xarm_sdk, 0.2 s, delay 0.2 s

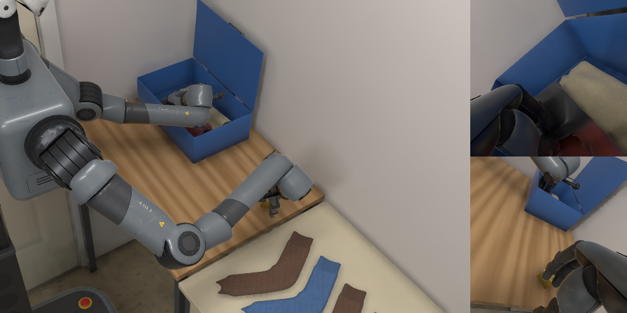R 595 -264 915, 0 -1 -100, 35 94 -1, 39, tips 17 19 124, 26 75 125, 6 75 124, -15 75 121. L 604 254 840, -1 11 -99, 7 -99 -11, 8, tips 16 -35 122, 24 -58 125, 6 -61 124, -14 -60 122. Base. Camera -189 -1133 2242, 43 57 -70, 84 -54 7
right.set_servo_cartesian([594.7, -264.0, 915.2, -179.5, 0.1, 159.6])
right.set_gripper_position(350)
right.move_thumb(17.1, 19.1, 124.0)
right.move_index(26.1, 74.9, 124.8)
right.move_middle(5.6, 75.2, 124.4)
right.move_ring(-15.1, 75.1, 121.3)
left.set_servo_cartesian([603.5, 253.7, 840.0, -173.4, 0.4, 4.1])
left.set_gripper_position(70)
left.move_thumb(15.7, -34.7, 122.5)
left.move_index(24.4, -57.5, 124.6)
left.move_middle(5.6, -60.7, 124.2)
left.move_ring(-13.8, -60.4, 121.8)
base.move(0.0, 0.0, 0.0)

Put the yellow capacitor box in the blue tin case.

right.set_servo_cartesian([594.7, -264.1, 915.3, -179.5, 0.1, 159.6])
right.move_thumb(17.2, 18.8, 124.0)
right.move_index(25.6, 74.8, 124.8)
right.move_middle(5.6, 75.3, 124.4)
right.move_ring(-14.7, 75.2, 121.3)
left.set_servo_cartesian([604.2, 248.7, 841.8, -175.1, 0.5, 4.0])
left.set_gripper_position(306)
left.move_thumb(16.5, -21.3, 123.2)
left.move_index(25.6, -71.9, 124.7)
left.move_middle(5.6, -72.3, 124.4)
left.move_ring(-14.5, -72.5, 121.2)
base.move(0.1, 0.0, 0.0)
